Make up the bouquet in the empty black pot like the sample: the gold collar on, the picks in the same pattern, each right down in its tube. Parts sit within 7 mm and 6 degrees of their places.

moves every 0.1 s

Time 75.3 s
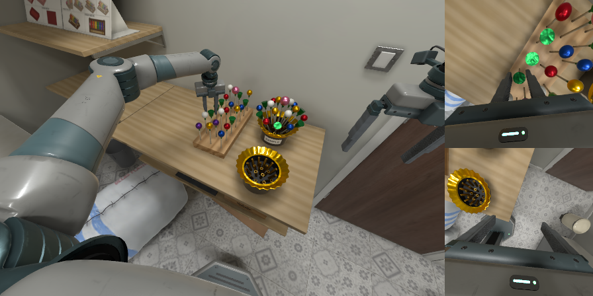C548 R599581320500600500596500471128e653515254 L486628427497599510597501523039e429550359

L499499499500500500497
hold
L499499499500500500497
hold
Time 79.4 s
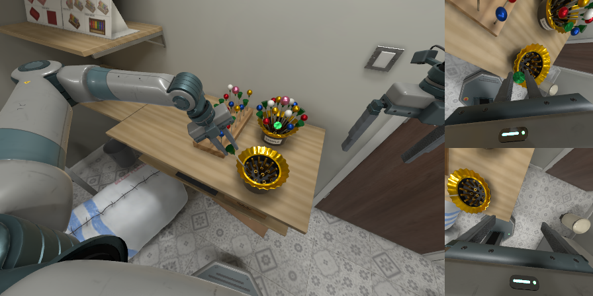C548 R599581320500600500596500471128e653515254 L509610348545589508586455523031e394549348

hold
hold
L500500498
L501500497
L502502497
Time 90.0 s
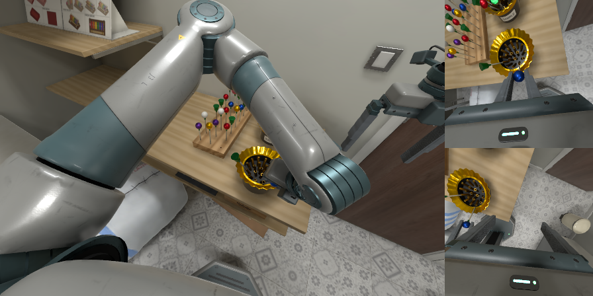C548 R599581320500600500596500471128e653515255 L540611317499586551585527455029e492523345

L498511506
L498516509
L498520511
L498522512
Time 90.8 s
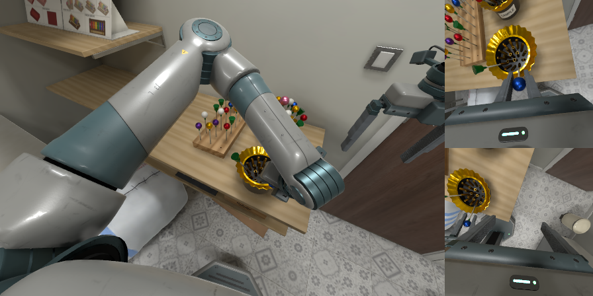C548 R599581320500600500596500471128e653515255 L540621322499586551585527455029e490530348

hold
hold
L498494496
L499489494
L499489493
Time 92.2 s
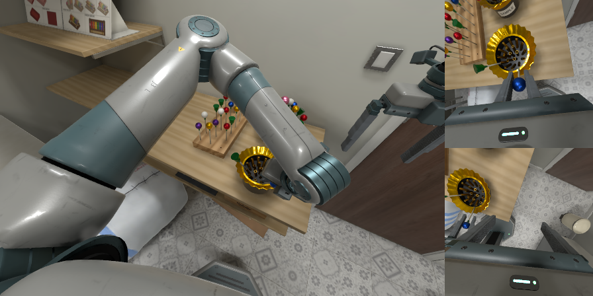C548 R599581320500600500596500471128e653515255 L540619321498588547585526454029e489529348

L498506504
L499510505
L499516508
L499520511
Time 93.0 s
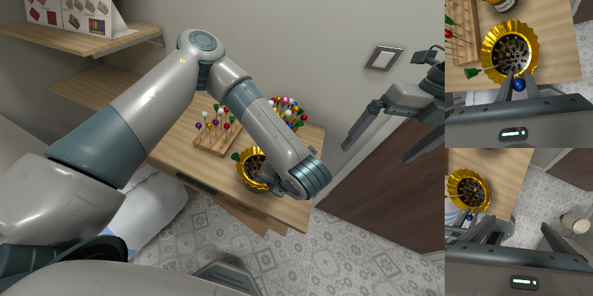C548 R599581320500600500596500471128e653515254 L540629327497589546585526454029e487535350

L499501500
hold
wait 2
L499499499500500500511
hold
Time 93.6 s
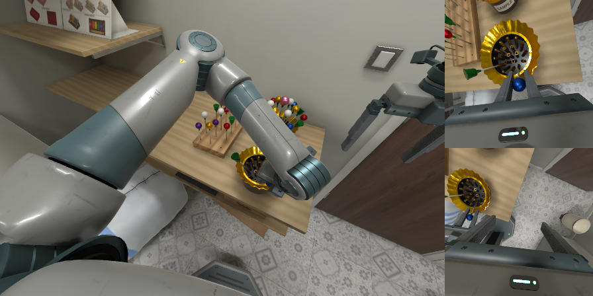C548 R599581320500600500596500471128e653515254 L540629327498589546585526454038e487535350

hold
hold
L499496498
L499480490
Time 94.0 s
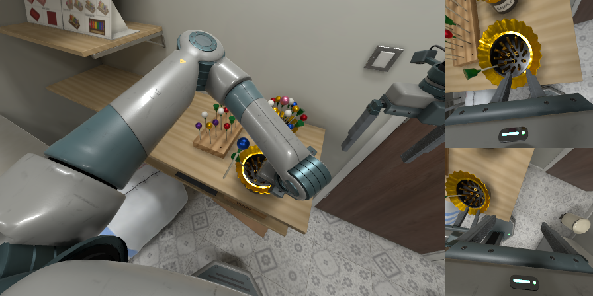C548 R599581320500600500596500471128e653515254 L540629327498589546585526454040e487535350

L499461480
L498444473
L495438475499500500500
L484443494498500499500
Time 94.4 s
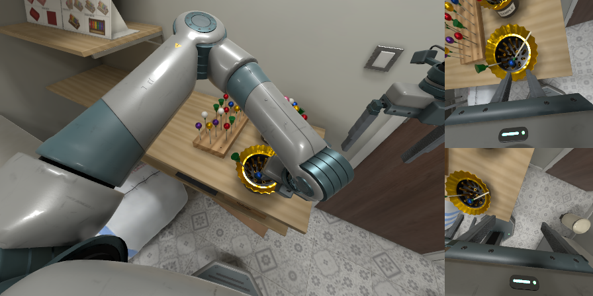C548 R599581320500600500596500471128e653515254 L540614320498589546585526454040e488525347

L473452518497500499500
L463467540496500498500e425480519
L459479552495500498500
L459489557495500498500
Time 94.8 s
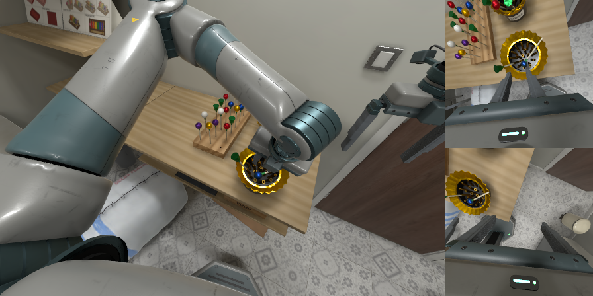C548 R599581320500600500596500471128e653515255 L530601329500591542585522453040e467517352

L460494558495500498500
L461498558495501498500
L462501559495501498500
L461503560494501498500
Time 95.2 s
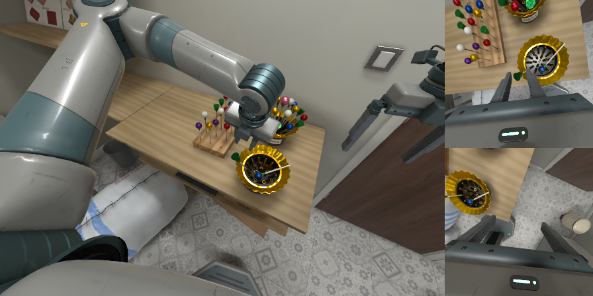C548 R599581320500600500596500471128e653515254 L518600349502593536585517451040e439521356

L462504560494500497500
L462505560494500497500e440519494
L462507560495500497500e448517492
L463508560495501497500
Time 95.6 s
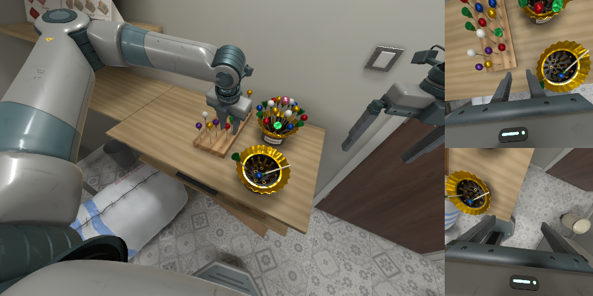C548 R599581320500600500596500471128e654515254 L506602369505596529585511449040e418527354

L463509560495501498500
L464509560495501498500
L464510560496500498500
L464511560497500498500
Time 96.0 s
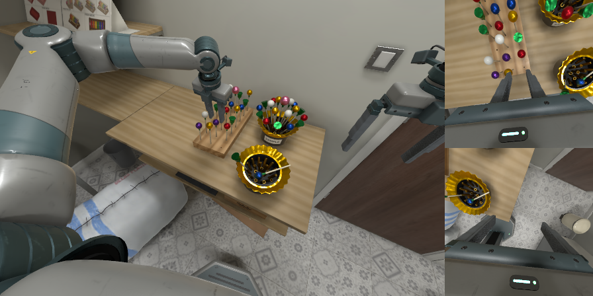C548 R599581320500600500596500471128e654515254 L494605390508597522585505448040e407533352

L464512559497500498500e489515498
L466513557497500498500e497514501
L469514552e501512502
L478511536499500499500
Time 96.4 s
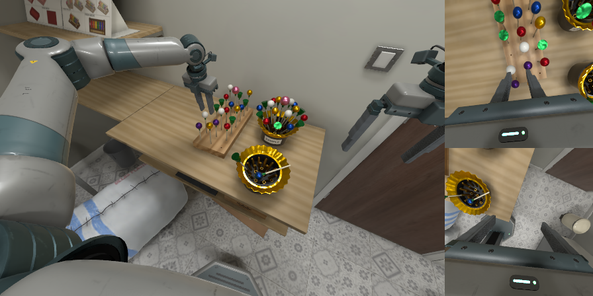C548 R599581320500600500596500471128e654515254 L483610409510598518585500448040e404538352

hold
hold
hold
hold
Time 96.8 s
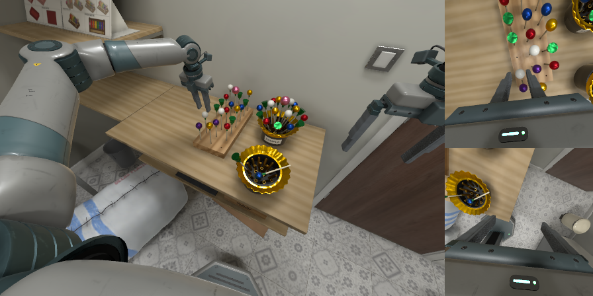C548 R599581320500600500596500471128e654515254 L480612414511598517585500447040e404539352

L500499499
hold
L501500500
L501499499
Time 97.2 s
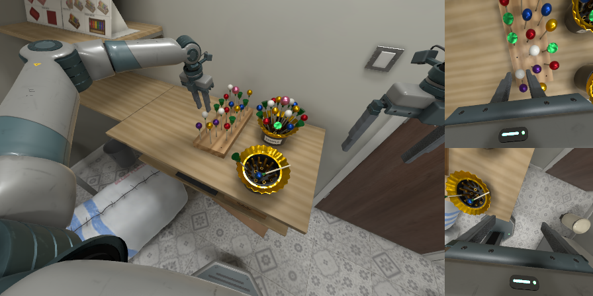C548 R599581320500600500596500471128e654515254 L480612414511598518585500448040e404539352

hold
hold
hold
hold
L500513499
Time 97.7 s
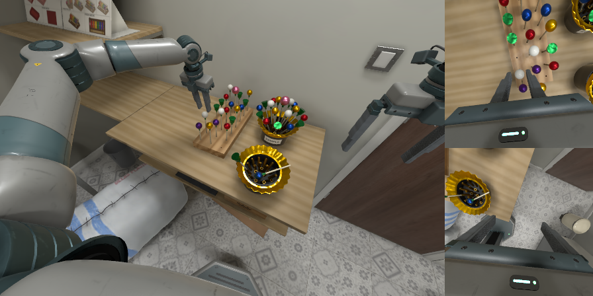C548 R599581320500600500596500471128e654515254 L480611414511598518585500448040e404539352

L500526499
L500532498
L499527499
L499516499
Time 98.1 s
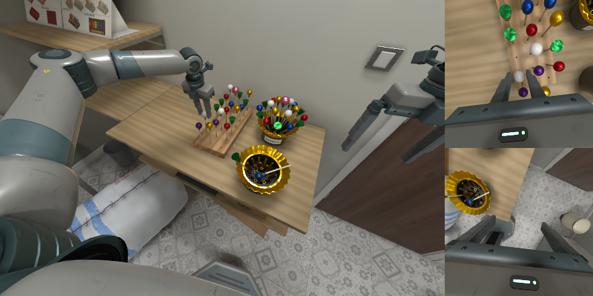C548 R599581320500600500596500471128e654515254 L480621414511598518585500447040e404544352

hold
hold
L500499499500500500497
L500499499500500500496
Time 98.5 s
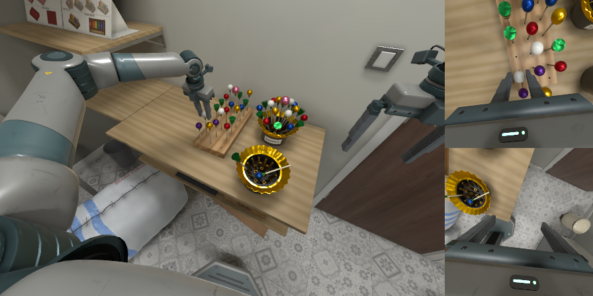C548 R599581320500600500596500471128e654515254 L480622414511598518585500448036e404545352

hold
L500499499500500500497
hold
L499498499500500500497
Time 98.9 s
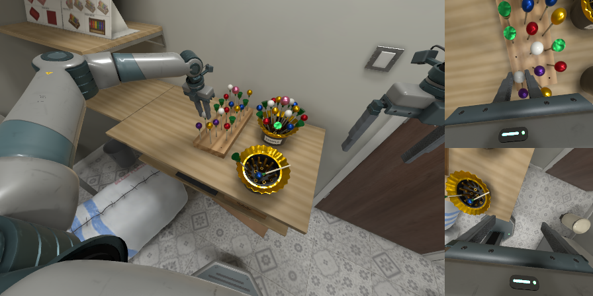C548 R599581320500600500596500471128e654515254 L480622414511598517585500448031e404545352

hold
L499499499500500500497
L500499499
hold
hold
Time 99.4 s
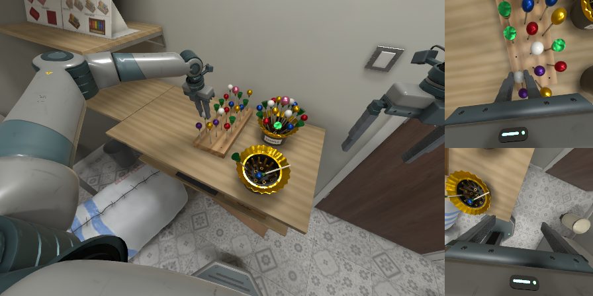C548 R599581320500600500596500471128e654515254 L480622414511598517585500448029e405545352

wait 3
L499499498
hold
hold
L499498499
hold
hold
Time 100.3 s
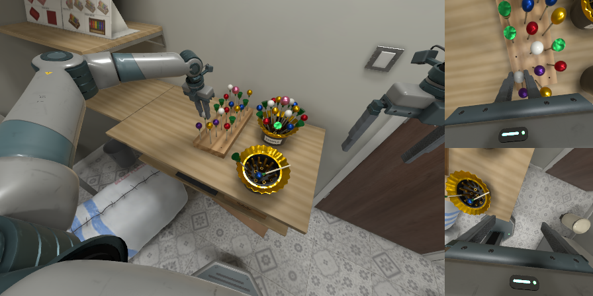C548 R599581320500600500596500471128e654515254 L480622414511598517585500448029e404545352

L500484498
L500468498e501485499
L500450497501500500500e501474498
L500440496
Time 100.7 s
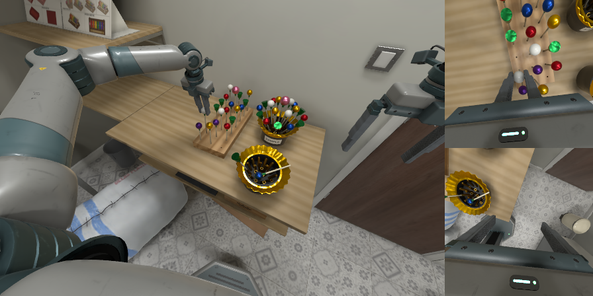C548 R599581320500600500596500471128e654515254 L480614414511598518585500448029e404541352

L501434495501500500500
L502432492502500500500
L508436484502500500500
L516442474503500500500e504470495
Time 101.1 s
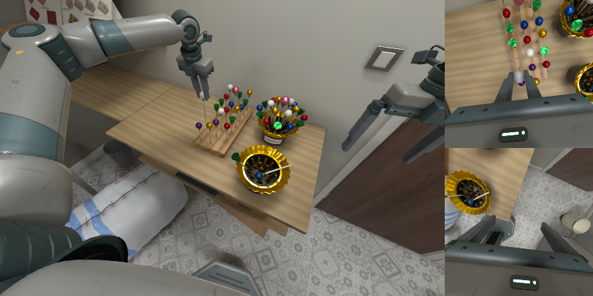C548 R599581320500600500596500471128e654515254 L481593412511597520585501448029e403531350

L525453462503500500500e507472496
L531464453503500500500e510474497
L536476448503500500500
L538484445503500500500
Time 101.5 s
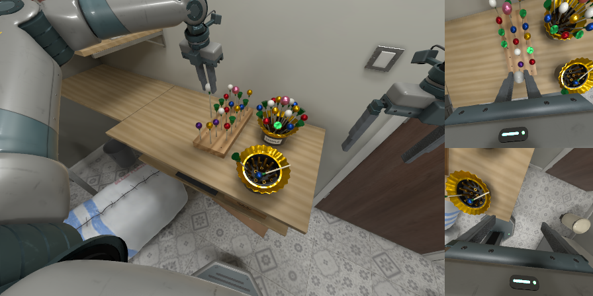C548 R599581320500600500596500471128e654515254 L490579398511597524585503448029e405521349

L539490444504500500500
L538494444504500500500
L539498443503501500500e529485505
L539502443503501500500e533485505
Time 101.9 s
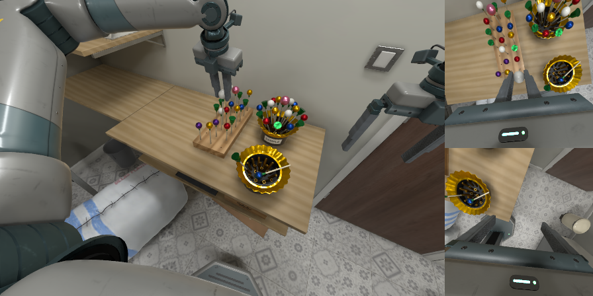C548 R599581320500600500596500471128e653515254 L503577380510595528585506448029e412516349

L539505444503500500500e538486506
L539508444503500500500e543487506
L539510444503500499500
L539512445503501499500
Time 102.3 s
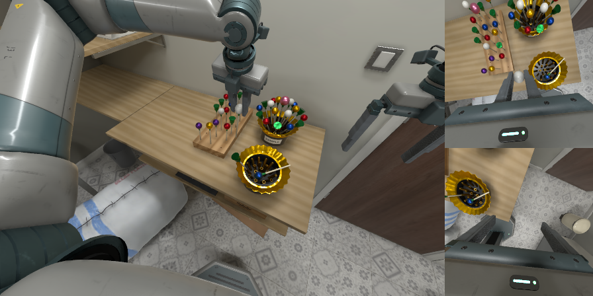C548 R599581320500600500596500471128e653515254 L517579361510594532585509448029e426511351

L539515446503500499500
L538517447503500500500
L538522448503500500500
L537526450e566501497
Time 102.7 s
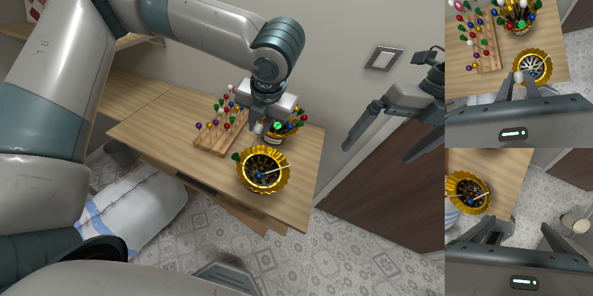C548 R599581320500600500596500471128e653515254 L530585344510593536585511449029e446509352

L533531457502500500500
L527533466
L517533479501500499500
L508528491501501499500
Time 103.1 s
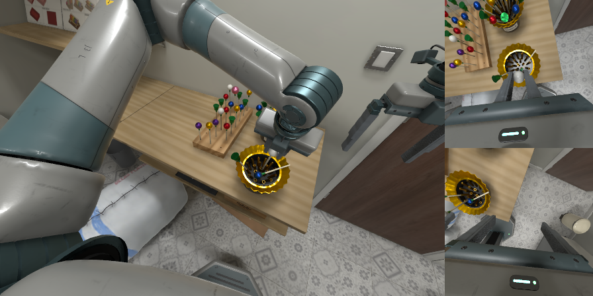C548 R599581320500600500596500471128e653515255 L540596332510592538585512449029e464511351

L502519498
hold
hold
hold
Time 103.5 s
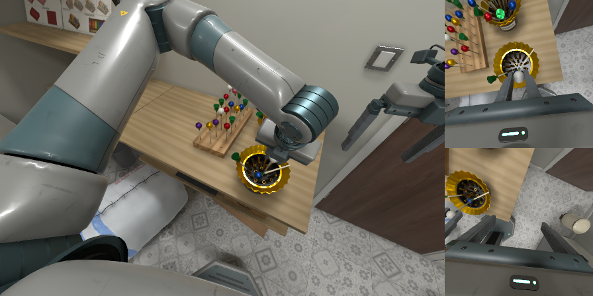C548 R599581320500600500596500471128e653515254 L541600331511591539585512449029e467514351

hold
hold
L498502501499500500500
L498505502498500499500
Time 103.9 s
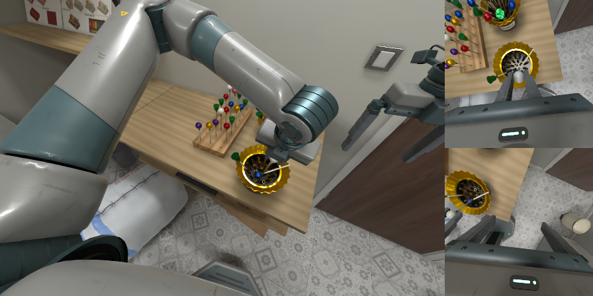C548 R599581320500600500596500471128e653515254 L541600331511592539585512448029e467515352

L498509503
L498514504
L499520505
L499525507
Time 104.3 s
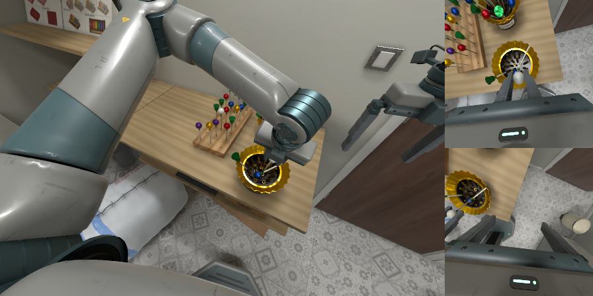C547 R599581320500600500596500471128e653515255 L541604332512592537585510448029e466518353

L499526507
L498525506
L497517504
L497511503
